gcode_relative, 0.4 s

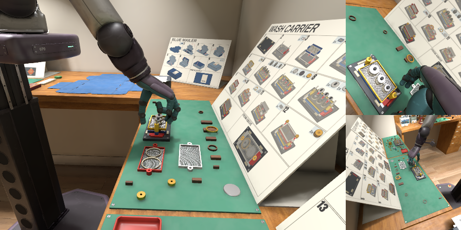R 529 -56 951, -5 -5 -100, 84 54 -7, 59, tips 15 7 125, 23 79 125, 6 82 125, -10 40 66, -22 39 60. Base. Camera 690 -547 1186, -21 89 -39, 97 24 3

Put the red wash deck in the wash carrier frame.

G91 G1 X9.3 Y-46.3 Z-6.6 A1.2 B-1.4 C-10.1 S51.7
M100 (thumb) 0.0 4.6 -0.2
M100 (index) 1.0 0.3 0.0
M100 (middle) 0.0 -1.2 0.1
M100 (ring) 0.0 1.0 0.1
